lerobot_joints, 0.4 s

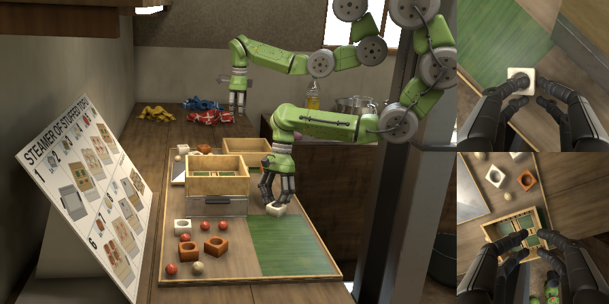R joints 26 -32 91 44 133 129 -145, 423 -362 973, 0 0 -100, -29 -96 0, 12, tips 18 -14 147, 18 14 146, -18 14 147, -18 -14 147. L joints -29 -33 47 76 129 111 -56, 363 116 818, 11 24 -96, 67 -73 -10, 12, tips 18 14 146, 18 -14 147, -18 -14 147, -18 14 146. Torso joints 805. Base. Camera 643 1201 1369, -11 -93 -34, -99 11 4
{"right_j1.pos": 25.5, "right_j2.pos": -32.1, "right_j3.pos": 90.6, "right_j4.pos": 44.4, "right_j5.pos": 133.4, "right_j6.pos": 129.0, "right_j7.pos": -145.1, "right_grip.pos": 10, "right_thumb_x.pos": 18.4, "right_thumb_y.pos": -14.2, "right_thumb_z.pos": 146.6, "right_index_x.pos": 18.4, "right_index_y.pos": 14.3, "right_index_z.pos": 146.3, "right_middle_x.pos": -18.4, "right_middle_y.pos": 14.1, "right_middle_z.pos": 146.6, "right_ring_x.pos": -18.4, "right_ring_y.pos": -14.2, "right_ring_z.pos": 146.6, "left_j1.pos": -29.0, "left_j2.pos": -32.8, "left_j3.pos": 46.9, "left_j4.pos": 76.2, "left_j5.pos": 128.5, "left_j6.pos": 111.4, "left_j7.pos": -55.6, "left_grip.pos": 9, "left_thumb_x.pos": 18.4, "left_thumb_y.pos": 14.1, "left_thumb_z.pos": 146.5, "left_index_x.pos": 18.4, "left_index_y.pos": -13.9, "left_index_z.pos": 146.8, "left_middle_x.pos": -18.4, "left_middle_y.pos": -13.9, "left_middle_z.pos": 146.7, "left_ring_x.pos": -18.4, "left_ring_y.pos": 13.7, "left_ring_z.pos": 146.4, "t1.pos": 804.7, "forward.pos": 0.0, "left.pos": 0.0, "turn_left.pos": 0.0}

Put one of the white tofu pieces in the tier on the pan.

{"right_j1.pos": 25.5, "right_j2.pos": -32.0, "right_j3.pos": 90.6, "right_j4.pos": 44.3, "right_j5.pos": 133.4, "right_j6.pos": 129.0, "right_j7.pos": -145.1, "right_grip.pos": 10, "right_thumb_x.pos": 18.4, "right_thumb_y.pos": -13.8, "right_thumb_z.pos": 146.8, "right_index_x.pos": 18.4, "right_index_y.pos": 14.7, "right_index_z.pos": 147.1, "right_middle_x.pos": -18.4, "right_middle_y.pos": 14.7, "right_middle_z.pos": 147.1, "right_ring_x.pos": -18.4, "right_ring_y.pos": -14.7, "right_ring_z.pos": 147.1, "left_j1.pos": -28.9, "left_j2.pos": -32.9, "left_j3.pos": 46.9, "left_j4.pos": 76.4, "left_j5.pos": 128.6, "left_j6.pos": 111.3, "left_j7.pos": -55.6, "left_grip.pos": 3, "left_thumb_x.pos": 18.4, "left_thumb_y.pos": 9.1, "left_thumb_z.pos": 146.5, "left_index_x.pos": 18.4, "left_index_y.pos": -8.9, "left_index_z.pos": 146.8, "left_middle_x.pos": -18.4, "left_middle_y.pos": -8.9, "left_middle_z.pos": 146.7, "left_ring_x.pos": -18.4, "left_ring_y.pos": 8.7, "left_ring_z.pos": 146.4, "t1.pos": 804.7, "forward.pos": -0.2, "left.pos": 0.1, "turn_left.pos": 0.0}
